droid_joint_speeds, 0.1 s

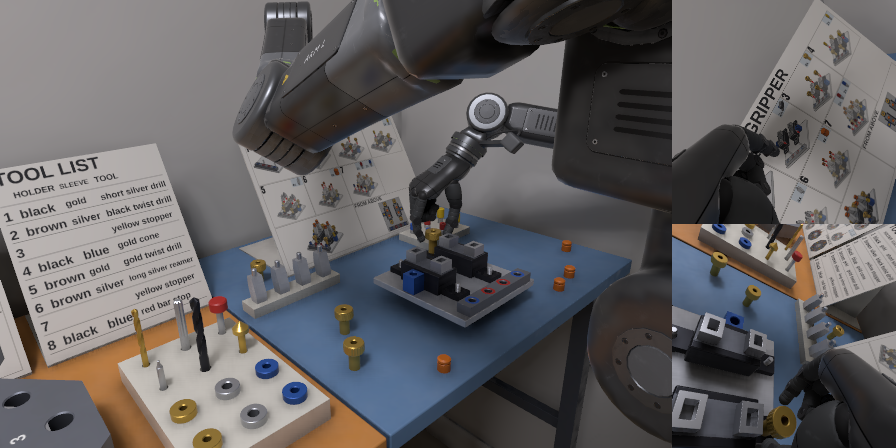R joints 39 25 -46 87 68 -71 -42, 458 -64 91, -1 0 -100, 18 98 0, 21, tips 15 22 124, 15 73 125, 6 44 74, -10 40 66, -22 39 60. L joints 63 8 -35 60 36 -76 2, 660 83 252, 0 0 -100, -91 42 0, 72, tips 15 12 123, 15 -105 124, 6 -44 74, -10 -40 66, -21 -40 60. Torso joints 396. Base. Camera -187 456 425, 84 -42 -36, -46 -88 -4

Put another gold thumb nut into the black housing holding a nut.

[0.07, 0.02, 0.02, 0.07, 0.03, -0.09, 0.08, 0.78, 0.000, 0.000, 0.000, 0.000, 0.000, 0.000, 0.000, 0.000, 0.000, 0.000, 0.000, 0.000, 0.000, 0.000, 0.000, -0.09, 0.06, 0.00, 0.15, 0.02, -0.04, 0.00, 0.29, 0.001, -0.028, 0.009, 0.001, 0.061, 0.007, 0.000, 0.000, 0.000, 0.000, 0.000, 0.000, 0.000, 0.000, 0.000, 0.000, 0.000, 0.000, 0.00]
